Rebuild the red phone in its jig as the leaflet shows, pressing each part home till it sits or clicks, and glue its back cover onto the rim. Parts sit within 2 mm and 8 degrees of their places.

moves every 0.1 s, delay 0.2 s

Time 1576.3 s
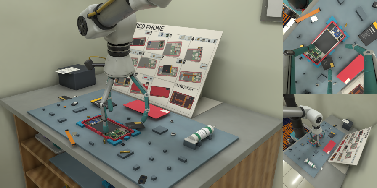C520 R487594446498599511551491586124t500432700i559534700m441534699e515485357

R497510501500498501500
R496509501500496501500
hold
R497508500501497499500
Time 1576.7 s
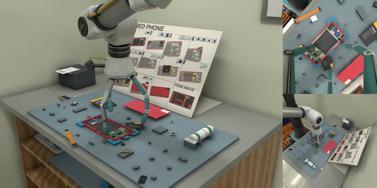C520 R487595446497599511551492586123t500432699i559534700m441534699e514486358

hold
hold
hold
R499501498503503498500
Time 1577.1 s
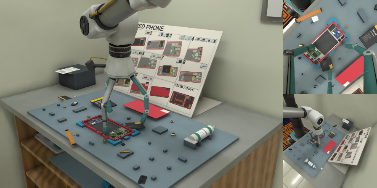C520 R486595447495599509547494588124t500432699i559534700m441534699e514486359

R500496497503505498500t500500501
R500496497503505498500
Rt500499500
R499498499
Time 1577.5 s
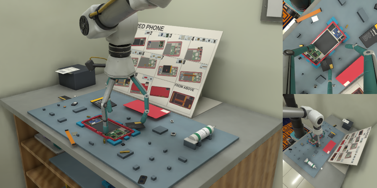C520 R486595446496599510549494587123t500432700i559534700m441534699e514486359

R499500500
R499504500
R498509500500500500500
R497509501500498500500
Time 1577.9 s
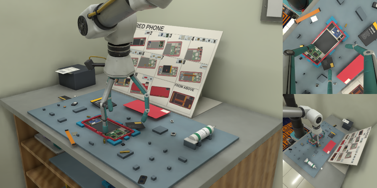C520 R487594446497599512551491585124t500431700i559534700m441534699e515486357

R496509501500496500500t500501500
R496508501500496500500
R497507500
R499501499502501498500
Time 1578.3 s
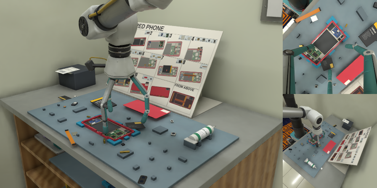C520 R486595447496599511549493587124t500431699i559534700m441534699e514486358

R500496497503504498500t500501501
R500495497503505498500
hold
hold
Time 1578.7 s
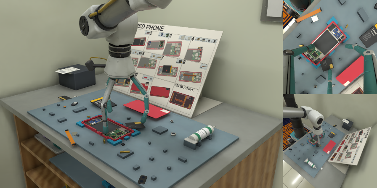C520 R486595446496599510549493587124t500431699i559534700m441534699e514486358

R498501500
R498505500
R498509500500499500500
R497509500499497500500
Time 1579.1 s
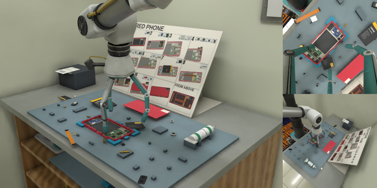C520 R487594446497599512552491585123t500432700i559534700m441534699e514486357

R497509501499495500500
R497509501t500499500
R498507500
R499502498502502499500
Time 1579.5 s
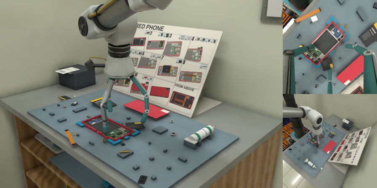C520 R486595447496599510549493587123t500432699i559534700m441534699e514486358

R500497496503504498500
R500496496503504498500
R499496498
hold
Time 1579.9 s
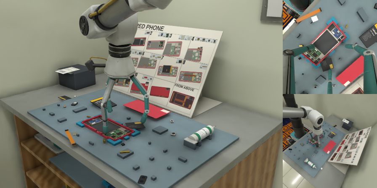C520 R486595447496599510550494587123t500432699i559534700m441534699e514486358

R499500500
R499505500500501500500
R498509499500500501500e500500505
R497510500500498501500
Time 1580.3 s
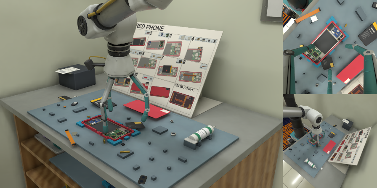C520 R487594446497599512551491586124t500431699i559534700m441534699e514486357

R496509501500495500500t500501500
hold
R497506500t500500501
R499501498502502498500
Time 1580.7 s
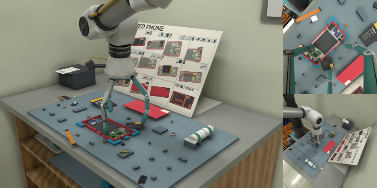C520 R486595447496599511549493587124t500431699i559534700m441534699e515486358

R500496497502505498500
R500496497t500501501
hold
hold
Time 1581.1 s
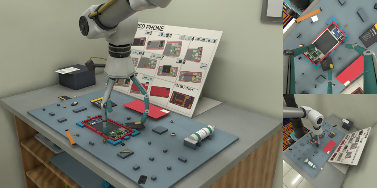C520 R486595446496599510549493587124t500432700i559534700m441534699e515486358

hold
R499504500t500499499
R498509500500500500500
R497510501500498501500
